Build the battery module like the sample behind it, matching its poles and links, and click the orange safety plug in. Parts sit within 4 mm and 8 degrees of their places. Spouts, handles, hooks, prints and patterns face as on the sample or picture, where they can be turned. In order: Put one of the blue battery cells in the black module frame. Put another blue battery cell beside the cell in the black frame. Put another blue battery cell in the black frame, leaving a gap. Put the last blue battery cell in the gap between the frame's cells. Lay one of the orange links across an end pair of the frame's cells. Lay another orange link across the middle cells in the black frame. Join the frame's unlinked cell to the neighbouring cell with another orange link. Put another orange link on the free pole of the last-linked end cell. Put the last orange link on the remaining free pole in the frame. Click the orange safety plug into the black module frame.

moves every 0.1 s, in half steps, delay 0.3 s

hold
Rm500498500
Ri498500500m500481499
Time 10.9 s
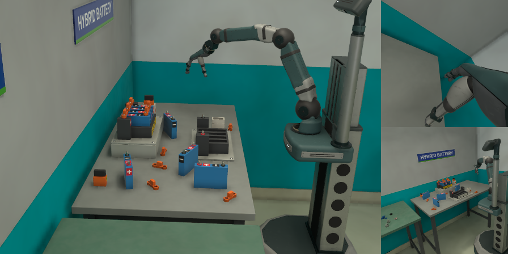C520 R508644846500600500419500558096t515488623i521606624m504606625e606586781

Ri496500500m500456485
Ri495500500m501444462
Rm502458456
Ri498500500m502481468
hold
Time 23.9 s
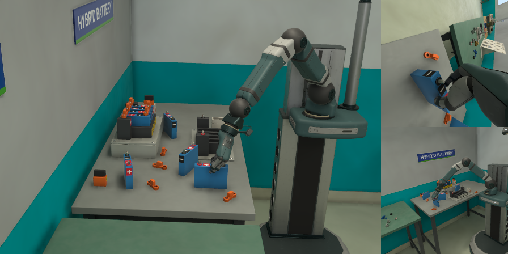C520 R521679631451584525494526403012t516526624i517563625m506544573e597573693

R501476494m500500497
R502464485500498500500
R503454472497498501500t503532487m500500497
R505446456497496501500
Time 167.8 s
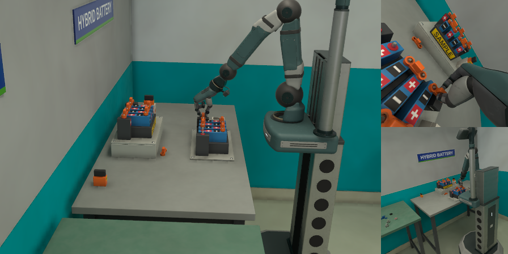C520 R515669749506598520400505505000t515535624i517556624m507545563e596549722

Rt499496499i499504499
Rt500497500
hold
Ri500501500
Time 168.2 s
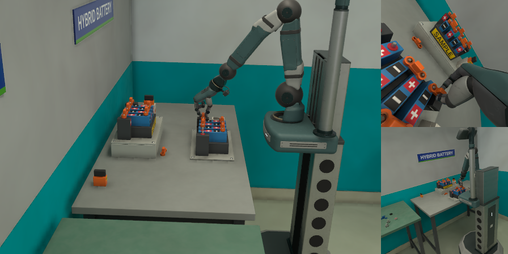C520 R515669749507598520400506505004t514533624i517557625m507545563e596549722

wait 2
R500498500
R500490500i499502501m500498503
R500478500t501498500i499504501m500499503
R495460497502494497500i499504501m499499507
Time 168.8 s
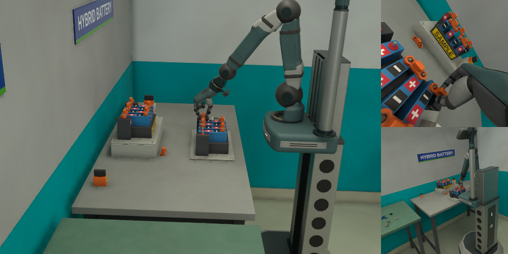C520 R515669749507598520400506505009t514530624i516561624m507545563e595549722

R491448492507482492500i500503500m499500505
R479462485514464485500m500500503
R468484479520448479500i500501500m500500502
R463504473522440476500m500500502
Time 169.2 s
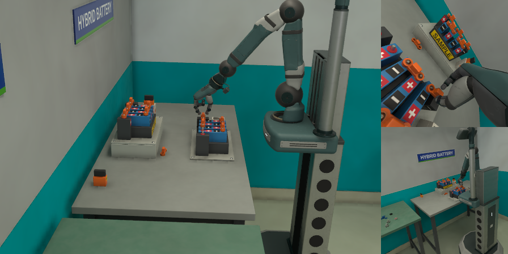C520 R515664749507598521400507503011t515528624i515564625m507544566e599549720

R464510471521438477500m500500502
R465512469521438477500m500500502
R466514468520438479500m500500502
R467516469519438481500m500500502
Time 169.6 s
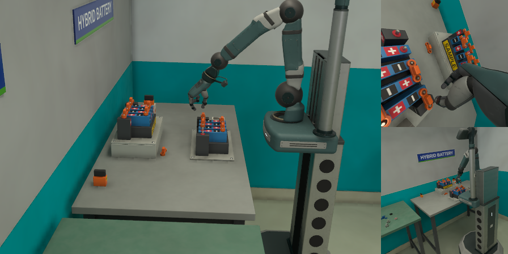C520 R510659747511593534405519477012t515528624i516566625m506544570e596549721

R468514467519436481500m500500502
R470514465517436480500
R470514465516436481500
R468514467513436482500
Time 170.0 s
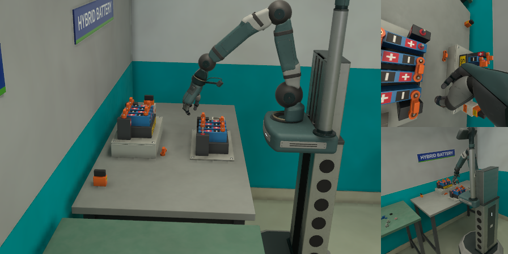C520 R501662741504584554433542438012t515528624i516566625m506543573e585551722

R471514466513434482500
R471514466511434481500
R471514466510434483500
R471514464508434484500
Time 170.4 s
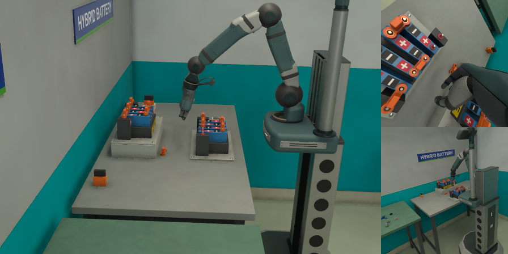C520 R494665734487578561475557422012t515528624i516566625m506543574e575553721

R472512465506434483500
R472512465506434483500
R472514465504434481500
R472514465501434482500
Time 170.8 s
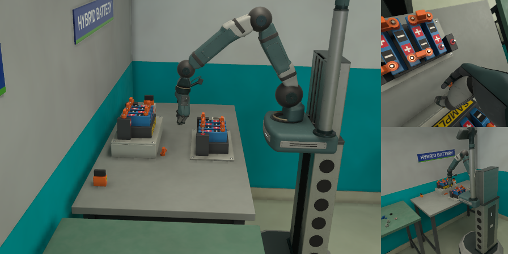C520 R487668727468577556522563426012t515528624i516566625m506543574e566557718

R471512464500434481500
R472512462499434483500
R472512462497436482500
R476510467496444484500
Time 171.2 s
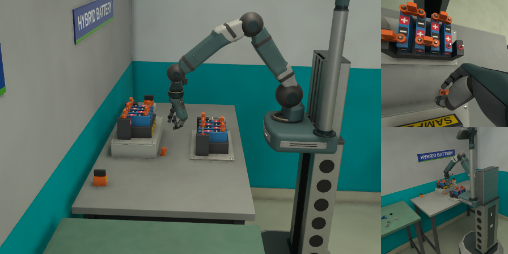C520 R481670719457580541558560445012t515528624i516566625m506543574e557562715

R482510475496458488500
R489510487497476493500
R496510495
R500508500
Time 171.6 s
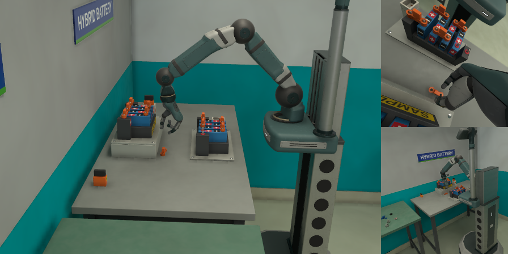C520 R475673709454588515586548483012t515528624i516566625m506543574e549569712

hold
hold
hold
R500516500
